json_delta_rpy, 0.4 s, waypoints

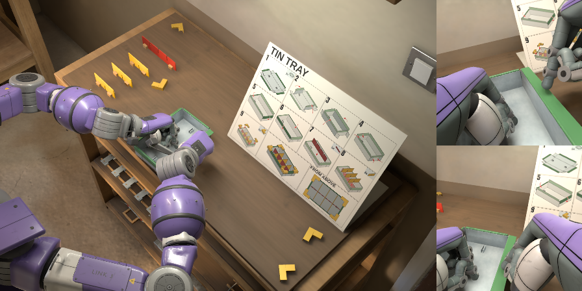R 578 -121 78, 11 51 -86, 99 -1 12, 0, tips 21 44 80, 17 48 125, 6 44 74, -10 40 66. L 578 -57 27, 22 -38 -90, -97 -12 -19, 0, tips 21 -44 80, 17 -46 124, 6 -44 74, -10 -40 66. Base. Camera 96 -784 1184, 39 45 -80, 74 -67 -1

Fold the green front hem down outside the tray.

{"right": {"position": {"x": 2.1, "y": -3.5, "z": -38.0}, "rotation": {"roll": 0.1, "pitch": 0.1, "yaw": 0.0}, "thumb": {"thumb_x": 0.8, "thumb_y": -0.1, "thumb_z": 0.5}, "index": {"index_x": -0.5, "index_y": 0.1, "index_z": 0.2}, "middle": {"middle_x": -0.2, "middle_y": -0.5, "middle_z": 0.0}, "ring": {"ring_x": 0.0, "ring_y": 0.0, "ring_z": -0.1}}, "left": {"position": {"x": -1.0, "y": 1.4, "z": -22.7}, "rotation": {"roll": 0.9, "pitch": 1.9, "yaw": 0.2}, "thumb": {"thumb_x": -0.1, "thumb_y": -0.9, "thumb_z": -0.5}, "index": {"index_x": -3.1, "index_y": -12.2, "index_z": 2.2}, "middle": {"middle_x": -0.1, "middle_y": 0.3, "middle_z": 0.4}, "ring": {"ring_x": 0.0, "ring_y": 0.0, "ring_z": -0.1}}, "base": {"forward": 0.1, "left": 0.1, "turn_left": 0.0}}
